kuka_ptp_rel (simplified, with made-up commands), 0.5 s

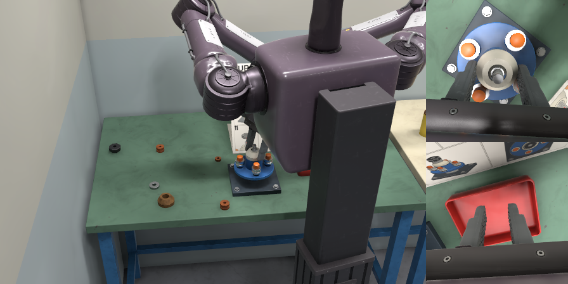R joints 106 50 -124 127 -67 -4 6, 356 -197 112, 0 0 -100, -38 -92 0, 27. L joints 109 2 -122 118 -66 13 127, 300 58 110, -8 25 -96, 95 30 0, 50. Torso joints 802. Base. Camera -929 546 1047, 79 -23 -56, -29 -96 -2

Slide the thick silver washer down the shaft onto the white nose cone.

R: PTP_REL {A1 -0.03, A2 -0.01, A3 -0.01, A4 0.03, A5 0.02, A6 -0.06, A7 0.03}
L: PTP_REL {A1 2.21, A2 0.73, A3 1.21, A4 1.29, A5 -0.35, A6 1.97, A7 0.36}
L: GRIP(59.5)
